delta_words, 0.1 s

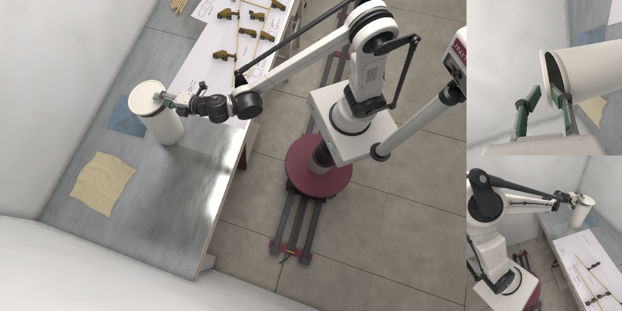R -322 930 551, -91 25 33, 23 97 -8, 18. Base. Camera 2121, -5 94 33, 100 5 0

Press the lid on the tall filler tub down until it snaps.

R right 4 down 1 near 1 B500500500
